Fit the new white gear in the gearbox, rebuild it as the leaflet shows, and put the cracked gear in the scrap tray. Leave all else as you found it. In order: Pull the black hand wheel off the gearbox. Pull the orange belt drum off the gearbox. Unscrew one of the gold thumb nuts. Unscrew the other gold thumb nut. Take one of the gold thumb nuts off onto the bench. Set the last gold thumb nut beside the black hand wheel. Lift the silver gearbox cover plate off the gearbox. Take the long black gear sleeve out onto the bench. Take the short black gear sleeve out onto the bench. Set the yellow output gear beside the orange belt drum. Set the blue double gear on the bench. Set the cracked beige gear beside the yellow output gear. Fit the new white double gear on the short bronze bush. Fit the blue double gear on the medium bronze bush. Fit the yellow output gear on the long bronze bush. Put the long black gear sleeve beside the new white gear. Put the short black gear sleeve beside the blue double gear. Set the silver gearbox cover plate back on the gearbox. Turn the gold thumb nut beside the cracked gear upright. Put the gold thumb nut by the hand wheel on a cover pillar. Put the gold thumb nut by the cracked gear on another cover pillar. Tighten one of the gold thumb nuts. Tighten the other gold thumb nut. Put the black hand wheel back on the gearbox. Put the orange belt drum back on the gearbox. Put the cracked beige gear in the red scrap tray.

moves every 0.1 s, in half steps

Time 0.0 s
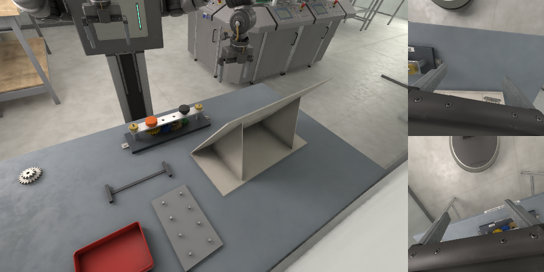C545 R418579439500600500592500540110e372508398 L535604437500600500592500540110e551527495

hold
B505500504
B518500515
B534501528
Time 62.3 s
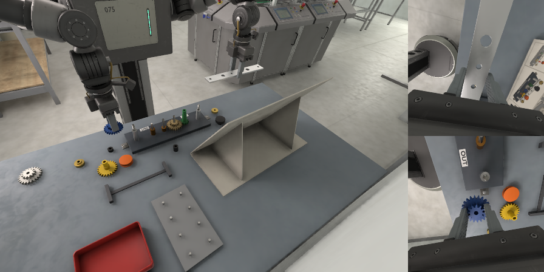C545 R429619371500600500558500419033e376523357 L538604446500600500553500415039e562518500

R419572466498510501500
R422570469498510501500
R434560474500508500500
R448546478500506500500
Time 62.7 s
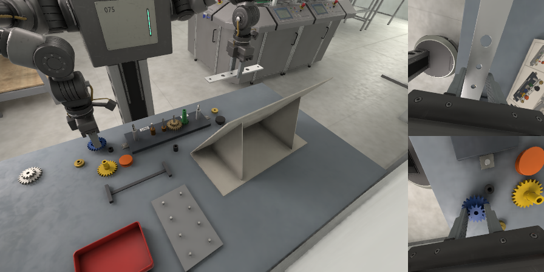C545 R414633365501600500553500415033e363534353 L538604446500600500553500415039e562518500

R469528486
R488510495500502500515
hold
hold
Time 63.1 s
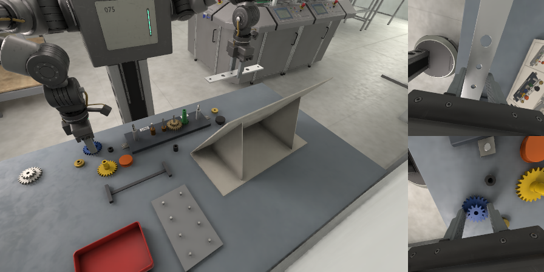C545 R411635364500600500552500415048e358537352 L538604446500600500553500415039e562518500

R500500500
hold
R500500500
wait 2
R501484502
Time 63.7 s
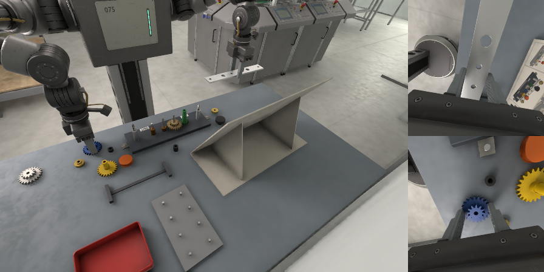C545 R411635364500600500552500415048e359537352 L538604446500600500553500415039e562518500

R505466503e502470508
R522452510498498501500
R542450521498496501500
R565448529501492502500
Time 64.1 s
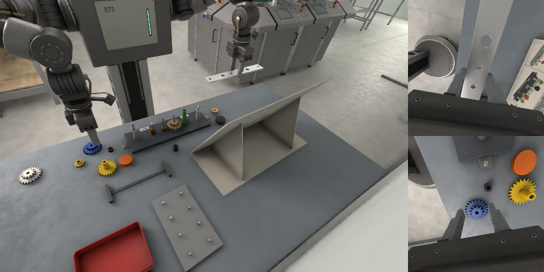C545 R417626366500600499554499416048e362530354 L538604446500600500553500415039e562518500

R579446535501490502500
R589446538500490500500
R590450542500490500500e587458526
R594464543502490499500e592468529
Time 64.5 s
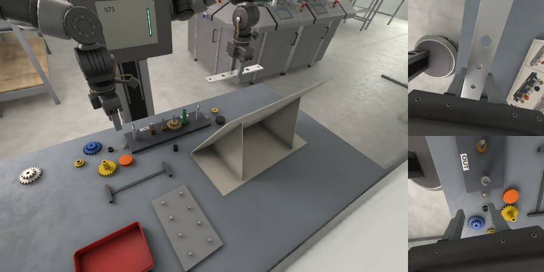C545 R435615374499600500560500420048e379522358 L538604446500600500553500415039e562518500

R599478544500490500500
R601492545499490498500
R601498545499488498500
R601500545502488499500
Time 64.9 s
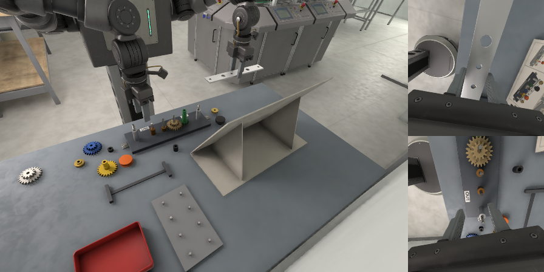C545 R456613383500600500566500425048e400520364 L538604446500600500553500415039e562518500

R599500546500488500500
R597502544499490498500
R589504540499490498500
R565516529499492498500
